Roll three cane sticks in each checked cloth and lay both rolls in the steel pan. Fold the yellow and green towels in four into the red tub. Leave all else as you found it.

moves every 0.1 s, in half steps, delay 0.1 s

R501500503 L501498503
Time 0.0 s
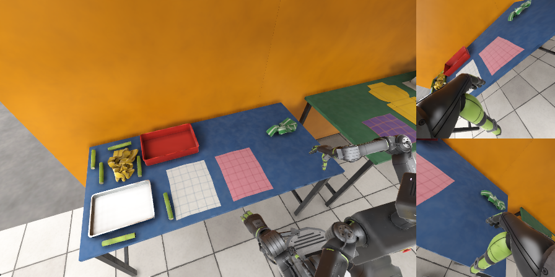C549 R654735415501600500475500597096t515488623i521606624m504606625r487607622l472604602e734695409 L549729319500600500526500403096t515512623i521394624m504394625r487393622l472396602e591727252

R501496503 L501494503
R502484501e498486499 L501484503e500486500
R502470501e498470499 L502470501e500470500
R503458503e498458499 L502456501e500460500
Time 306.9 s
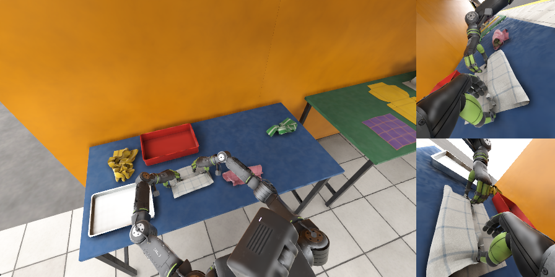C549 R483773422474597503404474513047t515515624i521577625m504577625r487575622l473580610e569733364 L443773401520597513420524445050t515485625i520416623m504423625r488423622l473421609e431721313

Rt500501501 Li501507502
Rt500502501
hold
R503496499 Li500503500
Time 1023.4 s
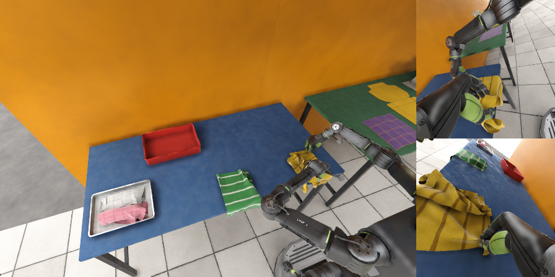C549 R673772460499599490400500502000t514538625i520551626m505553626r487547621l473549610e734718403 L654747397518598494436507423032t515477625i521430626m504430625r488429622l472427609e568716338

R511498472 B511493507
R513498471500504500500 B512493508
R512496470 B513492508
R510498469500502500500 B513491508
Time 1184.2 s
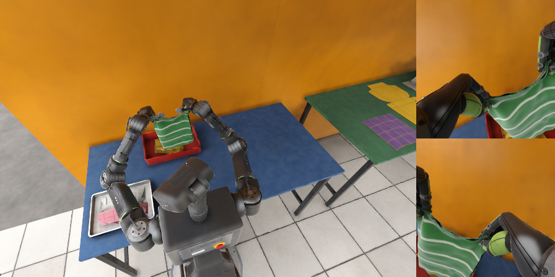C549 R463684466468591528473463589000t516538624i522551626m502547626r487547622l472549609e534706419 L421685453511590541527537411000t514462625i522449626m503450628r487453622l472451609e384703370

B508505500
hold
hold
hold
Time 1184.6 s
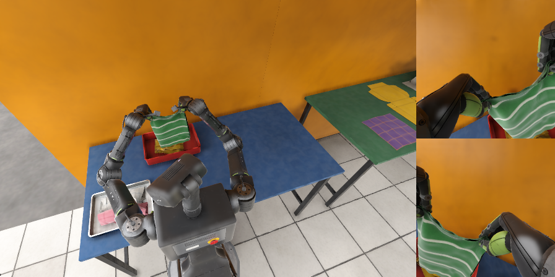C549 R461684468468590528473463589000t516538624i522551626m502547626r487547622l472549609e533706421 L418685455511590541527537411000t514462625i522449626m503450628r487453622l472451609e383703372

hold
hold
hold
hold
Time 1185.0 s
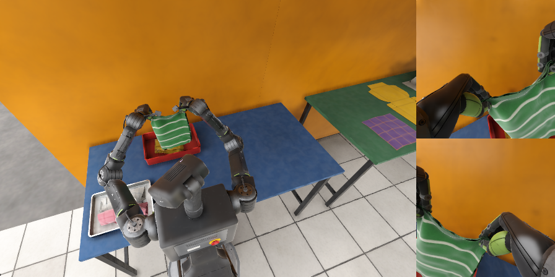C549 R461684468468590528473463589000t516538624i522551626m502547626r487547622l472549609e532707421 L418685455511590541527537411000t514462625i522449626m503450628r487453622l472451609e383703371

hold
hold
hold
L501498498
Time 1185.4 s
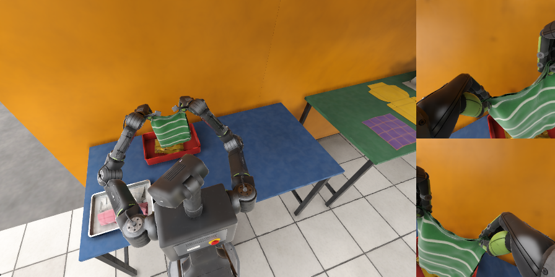C549 R461684468468590528473463589000t516538624i522551626m502547626r487547622l472549609e532707421 L418685455511590541527537411000t514462625i522449626m503450628r487453622l472451609e383703371

hold
hold
hold
hold
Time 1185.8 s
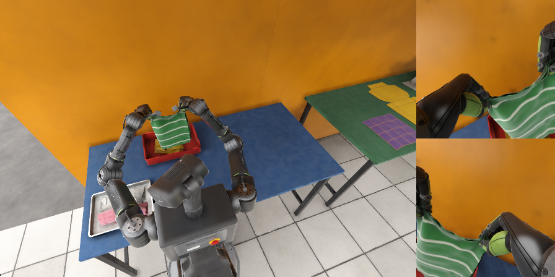C549 R461684468468590528473463589000t516538624i522551626m502547626r487547622l472549609e532707421 L418685455511590541527537411000t514462625i522449626m503450628r487453622l472451609e383703371

hold
hold
hold
hold
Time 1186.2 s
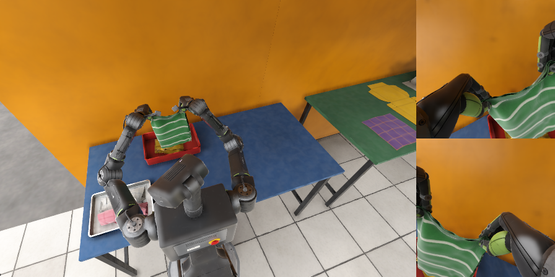C549 R461684468468590528473463589000t516538624i522551626m502547626r487547622l472549609e532707421 L418685455511590541527537411000t514462625i522449626m503450628r487453622l472451609e383703371

hold
hold
hold
hold
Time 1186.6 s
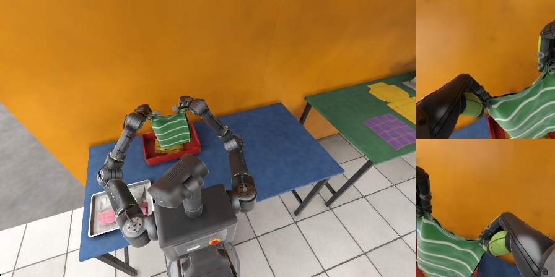C549 R461684468468590528473463589000t516538624i522551626m502547626r487547622l472549609e532707421 L418685455511590541527537411000t514462625i522449626m503450628r487453622l472451609e383703371

hold
hold
hold
hold
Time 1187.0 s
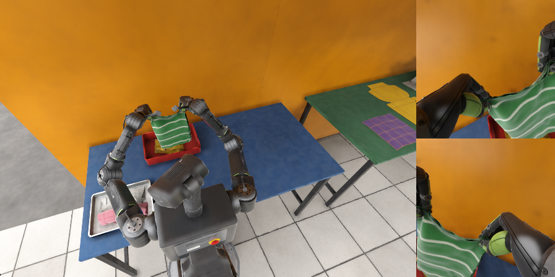C549 R461684468468590528473463589000t516538624i522551626m502547626r487547622l472549609e532707421 L418685455511590541527537411000t514462625i522449626m503450628r487453622l472451609e383703371

hold
hold
hold
hold
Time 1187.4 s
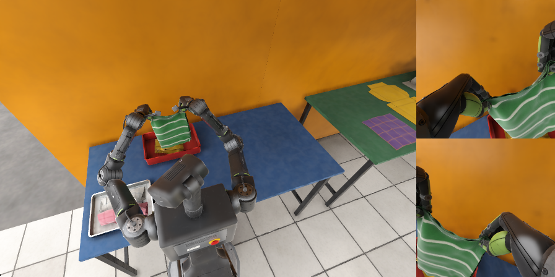C549 R461684468468590528473463589000t516538624i522551626m502547626r487547622l472549609e532707421 L418685455511590541527537411000t514462625i522449626m503450628r487453622l472451609e383703371

hold
hold
R499514504499500502500 L499510502499500502500
R496528509499500504500 L497522507499500504500
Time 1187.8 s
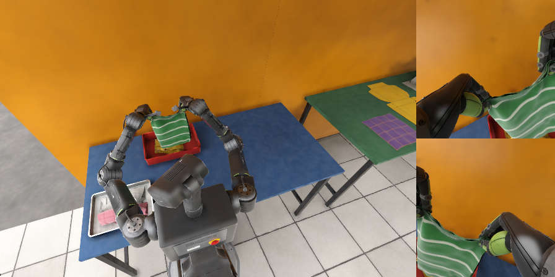C549 R461684468468590528473463589000t516538624i522551626m502547626r487547622l472549609e532707421 L418685455511590541527537411000t514462625i522449626m503450628r487453622l472451609e383703371

R498536512497500503500 L496528509497500503500
R498534510497498503500 L496526509497498503500
R498534510496498505500 L497526507499498504500
R499530508 L500526506499500504500
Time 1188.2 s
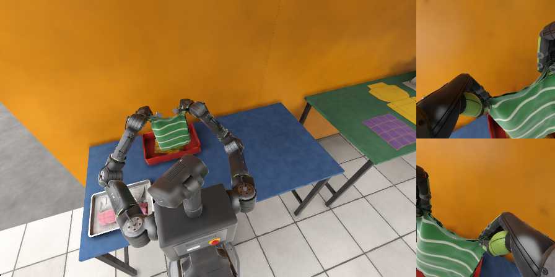C549 R460691470466590526473464589000t516538624i522551626m502547626r487547622l472549609e533712420 L417691457509591539527536411000t514462625i522449626m503450628r487453622l472451609e383705371

R499530508499500504500 L500526506497500503500
R499532508 L498526506497498503500
R499530508497500501500 L498526506
R497528507497500501500 L499524508497500501500
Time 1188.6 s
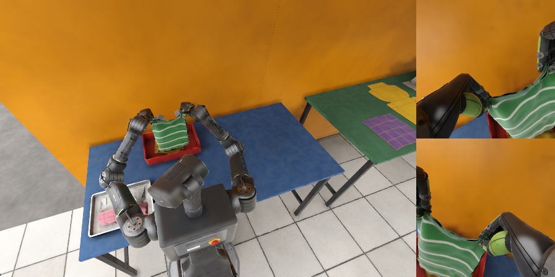C549 R459699473463590525474464590000t516538624i522551626m502547626r487547622l472549609e535718419 L417697459506592538526535410000t514462625i522449626m503450628r487453622l472451609e383708371

R496522509497500501500 L498520510
R497518514 L497518514
R496512516 L494514515
R494508515502500501500 L493508517502500501500
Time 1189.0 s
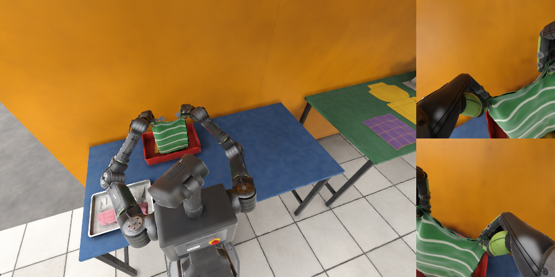C549 R459704475463590523474466590000t516538624i522551626m502547626r487547622l472549609e535720419 L416702462506593537526534410000t514462625i522449626m503450628r487453622l472451609e384711371

R493506517 L495504517
R493506517502500501500 L495504517502500501500
R495504519 L495504517
R495506519502500501500 L495506517502500501500
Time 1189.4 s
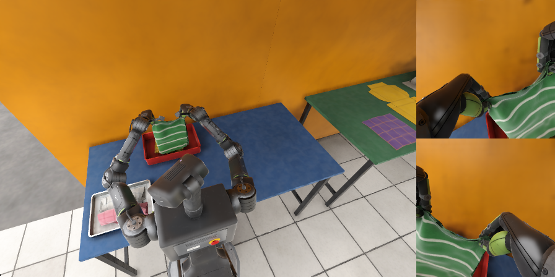C549 R457707480463590524474465590000t516538624i522551626m502547626r487547622l472549609e533721418 L414705467506593537526535410000t514462625i522449626m503450628r487453622l472451609e385711372

R495506519504500501500 L495506519504500501500
R495508519504500501500 L495508519504500501500
R493508519504500501500 L495510519504500501500
R493510519 L493510519
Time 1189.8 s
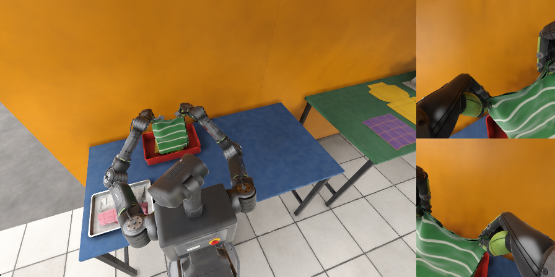C549 R456708484462589525474463589000t516538624i522551626m502547626r487547622l472549609e532721418 L413706471505592539526537411000t514462625i522449626m503450628r487453622l472451609e386712373

R495510517504502501500 L493510519504500501500
R495510517 L495508517
R496510516504500501500 L496508516504500501500
R495508513 L497508514
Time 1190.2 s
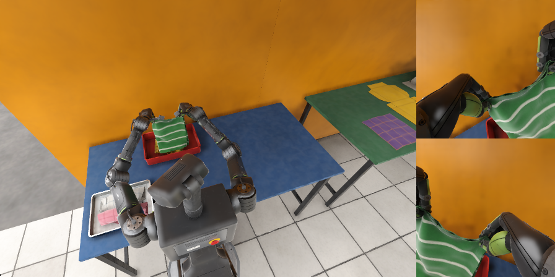C549 R454711490462588527475461589000t516538624i522551626m502547626r487547622l472549609e530722418 L411709476504591541525539411000t514462625i522449626m503450628r487453622l472451609e388713374

R498510512504500501500 L497510514504500500500
R496508511 L498508512
R496510511504500501500 L496508509504500501500
R496508509 L496508509
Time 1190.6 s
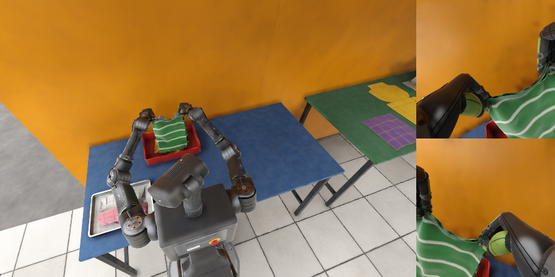C549 R453714493461587529475459588000t516538624i522551626m502547626r487547622l472549609e530723418 L410712479504590543525541412000t514462625i522449626m503450628r487453622l472451609e389714374

L499504504502500501500
hold
hold
L501498498
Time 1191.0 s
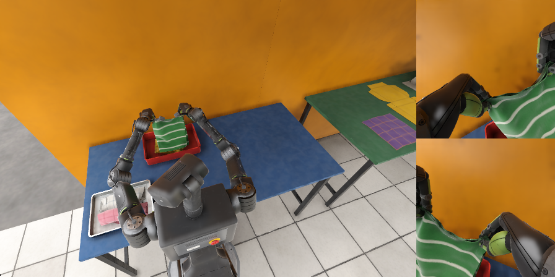C549 R452715494460587530475458587000t516538624i522551626m502547626r487547622l472549609e529723417 L410713481503590544525542413000t514462625i522449626m503450627r487453622l472451609e389715374

L501498498
hold
hold
R503496497
hold
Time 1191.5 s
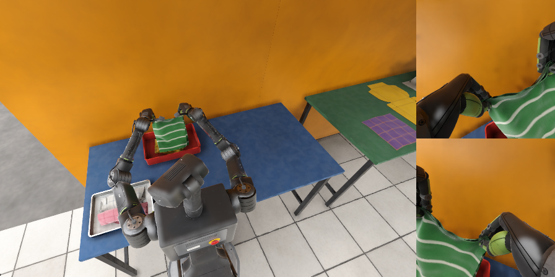C549 R452715494460587530475458587000t516538624i522551626m502547626r487547622l472549609e530723417 L410713481503590544525542413000t514462625i522449626m503450627r487453622l472451609e389715374

hold
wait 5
R496504505502500501500 L498504506502500501500
R493512512 L496512511
R493516517504502501500 L494516515502500501500
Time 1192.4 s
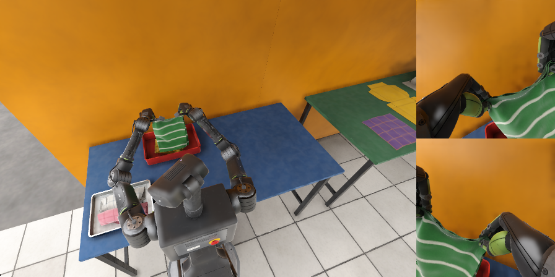C549 R452716495460586531475457587000t516538624i522551626m502547626r487547622l472549609e529723417 L409714482503589545525543413000t514462625i522449626m503450627r487453622l472451609e390715374

R494516515 L494514515504500501500
R493516512504500501500 L495516513504500501500
R495518513504500500500 L495516513504500501500e504502501
R494518515504500500500 L495516513504500501500
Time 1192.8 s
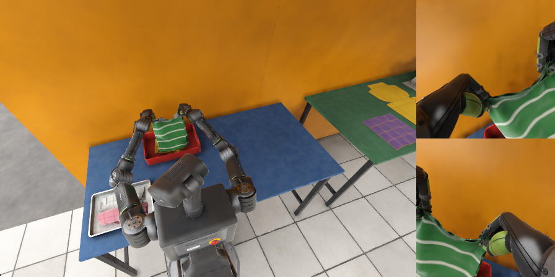C549 R451719498460585533476456586000t516538624i522551626m502547626r487547622l472549609e528724417 L408717485503589546524544414000t514462625i522449626m503450627r487453622l472451609e391717375

R494520515506500502500 L495516513506500502500
R495520513 L496520516
R495522513504502501500 L496522516504500500500
R495520513506502502500 L496522511506500500500
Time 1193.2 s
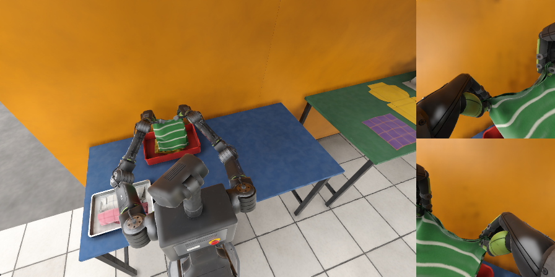C549 R449725503459584536476452585000t516538624i522551626m502547626r487547622l472549609e526726416 L406722489502587549524547415000t514462625i522449626m503450627r487453622l472451609e392718375

R496522509506500502500 L496522509506500502500
R497520507504500501500 L497520507
R497522507504500501500 L500520506504500501500
R498522506 L498522506
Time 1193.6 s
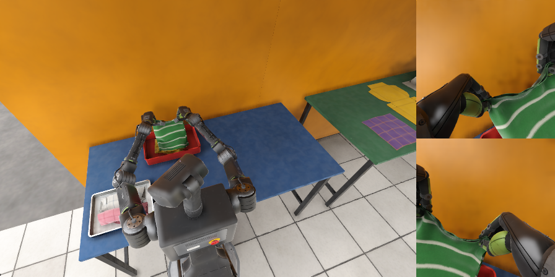C549 R448730506458582539477449583000t516538624i522551626m502547626r487547622l472549609e524728415 L405728492501585552523550417000t514462625i522449626m503450627r487453622l472451609e393721375

R498522506504500501500 L498522506504500501500
R499522504 L498522506
R499520502502502501500 L499520502502502501500
R500510500 L500510500
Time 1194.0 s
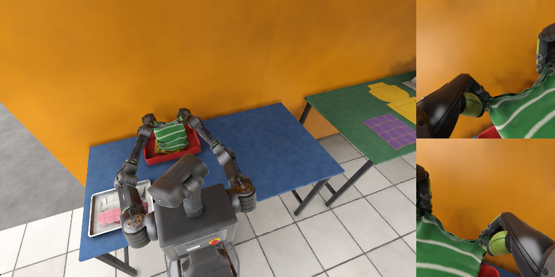C549 R447735507458581540477448582000t516538624i522551626m502547626r487547622l472549609e524730414 L405733494500584554523552418000t514462625i522449626m503450627r487453622l472451609e394724375

R501502498502500501500 L499502497502500501500
hold
hold
hold
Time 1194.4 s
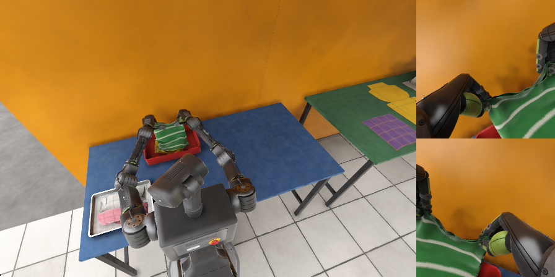C549 R447736507458581541478447582000t516538624i522551626m502547626r487547622l472549609e524731414 L405734494500584554522553418000t514462625i522449626m504450627r487453622l472451609e394724375

hold
R501496498499504502500 L501494503500504500500
R499494497499508502500e496494500 L499490508499506502500
R497494497501508503500e494498500 L496488511501508503500
R501494498500508504500 L496490509501508503500
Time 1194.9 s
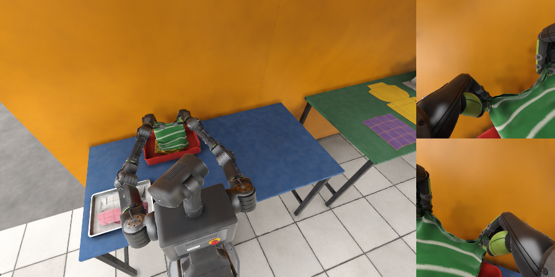C549 R447736508459580543482446582000t516538624i522551626m502547626r487547622l472549609e523731414 L404733496502584554518553417000t514462625i522449626m504450627r487453622l472451609e395722376

R500496496499508504500 L496490509500508504500
R499494497501508503500 L496488509500508504500
R499494497501508503500 L495490509501508503500
R500496496500508504500 L495490509501508503500
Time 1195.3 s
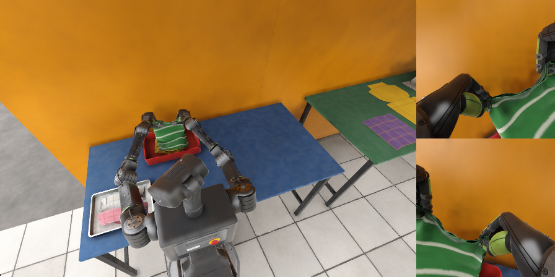C549 R447735508459579545488446583000t516538624i522551626m502547626r487547622l472549609e521732413 L403732498503584554512554417000t514462625i522449626m504450627r487453622l472451609e395718377

R498496495500508504500 L497490507499508504500
R499496497499508504500 L497490507500508504500
hold
L501496498
